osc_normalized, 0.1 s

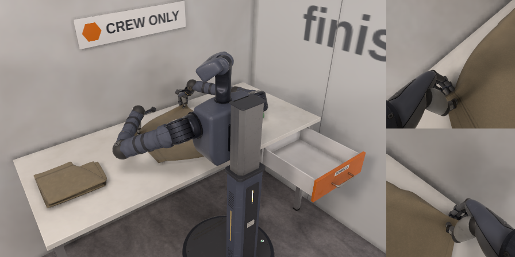R 747 -207 814, 0 0 -100, 100 -1 0, 2, tips 17 44 119, 20 60 123, 4 62 123, -12 63 122, -28 65 110. L 633 198 816, 1 0 -100, -100 1 -1, 20, tips 15 -31 124, 21 -65 125, 4 -67 125, -13 -64 122, -28 -65 110. Base. Camera -1028 855 1877, 72 -46 -51, -56 -83 -4

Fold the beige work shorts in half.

[0.000, -0.001, 0.004, 0.000, 0.000, 0.000, 1.00, 0.000, 0.000, 0.000, 0.000, 0.000, 0.000, 0.000, 0.000, 0.000, 0.000, -0.009, 0.000, 0.000, 0.000, 0.000, 0.000, 0.000, 0.000, 0.000, 0.000, 0.000, 0.97, 0.001, -0.038, -0.013, 0.000, 0.018, -0.009, 0.000, 0.016, -0.003, 0.000, 0.000, 0.000, 0.000, 0.000, 0.000, 0.000, 0.000, 0.000]
